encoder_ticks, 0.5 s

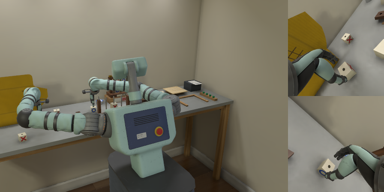R joints 114 19 -70 57 86 -101 105, 697 58 865, 0 0 -100, 98 -20 0, 52, tips 12 7 105, 18 71 106, 3 72 105. L joints 78 88 -50 84 109 -68 25, 654 420 864, 0 0 -100, -98 19 0, 52, tips 13 -7 105, 18 -72 106, 4 -72 106. Torso joints 92. Base. Camera -930 544 1526, 82 -46 -34, -48 -88 2
3344,2263,1253,2695,3025,897,3246,52,12,7,105,18,71,106,3,72,105,2934,3052,1485,3007,3290,1279,2334,52,13,-7,105,18,-72,106,4,-72,106,92,0,0,2048

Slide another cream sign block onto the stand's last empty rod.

3343,2269,1253,2703,3027,894,3249,52,12,7,105,18,71,106,4,72,105,2935,3053,1484,3015,3284,1280,2343,52,13,-7,105,18,-72,106,4,-72,106,92,0,0,2048
